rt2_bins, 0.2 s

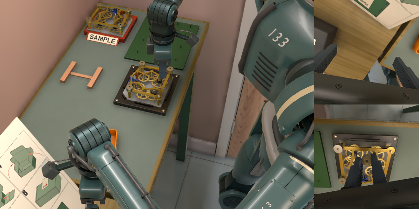R 327 -245 103, -2 -1 -100, -1 100 -1, 18. L 456 205 136, 0 0 -100, 0 -100 0, 110. Base. Camera 331 665 940, 1 -68 -73, -100 -3 1

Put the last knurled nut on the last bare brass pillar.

0 131 150 128 130 128 212 255 128 128 128 128 128 128 0 128 128 128
